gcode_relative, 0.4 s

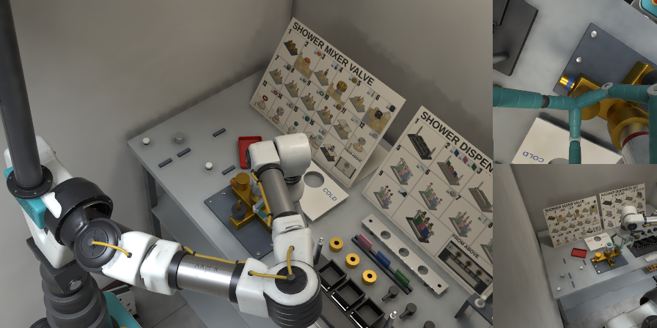R 489 -278 58, 0 0 -100, 5 100 0, 0, tips 0 -3 166, 4 2 166, -4 3 166. Camera -202 -833 1417, 43 44 -79, 75 -66 4

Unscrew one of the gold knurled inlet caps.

G91 G1 X13.0 Y7.7 Z-2.0 A0.0 B0.0 C0.0 S20.2
M100 (thumb) 0.0 -3.3 3.4
M100 (index) 3.4 1.7 4.6
M100 (middle) -3.5 1.8 3.9
